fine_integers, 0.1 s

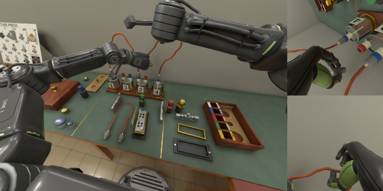R 589 38 406, 70 -1 -71, 71 -1 70, 17, tips 17 24 106, 17 70 108, 7 43 74, -10 40 66, -22 39 59. L 622 130 247, 94 -1 -34, 11 96 27, 16, tips 15 -29 124, 25 -59 125, 6 -62 125, -10 -41 57, -22 -41 52. Base. Head 13 45. Camera 102 19 509, 69 15 -71, 22 -98 0
58939,3795,40626,17766,17470,7259,1740,1704,2420,10631,1717,6975,10774,660,4344,7440,-965,3998,6567,-2159,3915,5883,62153,13044,24733,2875,19021,1920,1616,1481,-2949,12409,2479,-5936,12527,570,-6194,12464,-1000,-4137,5704,-2167,-4132,5169,0,0,0,2188,7851

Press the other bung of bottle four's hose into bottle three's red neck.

58864,3780,40661,17767,17474,7259,1765,1692,2396,10628,1677,6930,10778,661,4373,7409,-976,4051,6555,-2145,3934,5933,62110,13071,24723,2876,19023,1916,159,1792,-5497,11468,2186,-4597,12022,527,-5110,12000,-1056,-4183,5664,-2145,-4167,5132,-1,8,2,2161,7854
